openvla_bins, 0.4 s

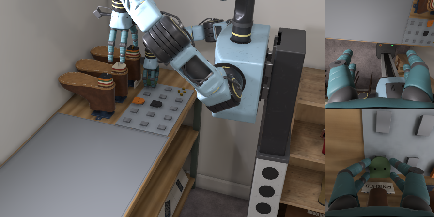R -57 -133 2185, -2 84 54, -26 51 -82, 39, tips 19 -27 131, 19 28 131, -19 32 131, -19 -31 131. L -124 -185 1414, -2 85 53, 26 -51 82, 112, tips 19 66 131, 19 -66 131, -19 -66 131, -19 66 131. Base. Camera 1088, 2 -84 -54

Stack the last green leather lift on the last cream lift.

114 102 71 128 132 131 48 128 135 127 128 118 126 128 119 126 128 138 126 128 128 128 128 128 128 255 128 128 128 128 128 128 128 128 128 128 128 128 128 128 128
